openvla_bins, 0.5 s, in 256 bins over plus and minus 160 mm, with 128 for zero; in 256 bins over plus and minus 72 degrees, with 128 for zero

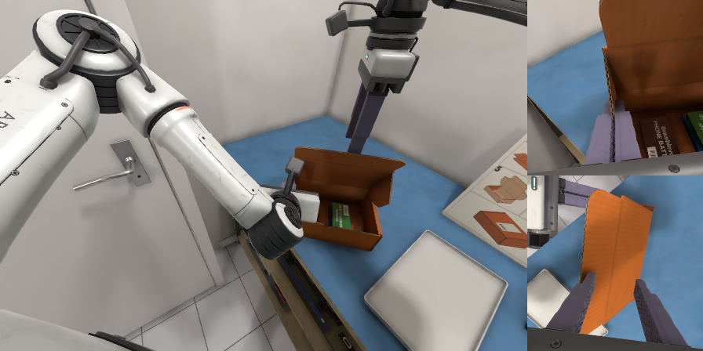R 190 -74 404, 0 75 67, 26 -64 72, 54. L 70 24 515, 21 -21 96, 97 14 -18, 2. Base. Camera 1333, 0 -75 -67

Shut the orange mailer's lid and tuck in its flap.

123 157 132 128 128 128 108 128 128 128 128 128 128 0 128 128 128
